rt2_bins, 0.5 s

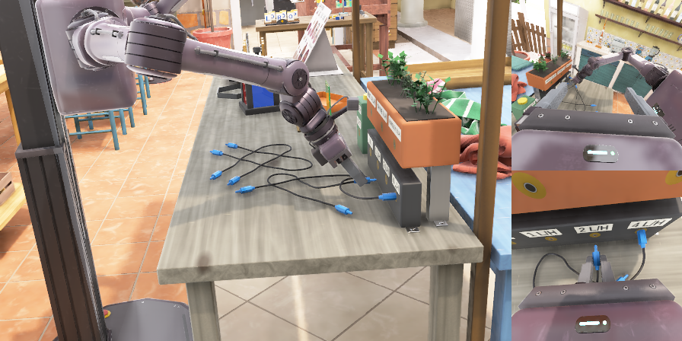R 581 -404 858, 56 -11 -82, -20 -98 0, 13. L 449 78 1236, -6 -98 -19, -98 2 18, 110. Base. Camera 155 -1510 1342, 17 92 -36, 98 -21 -8

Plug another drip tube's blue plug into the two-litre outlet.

0 140 125 128 128 128 126 255 128 128 128 128 128 128 0 128 128 128
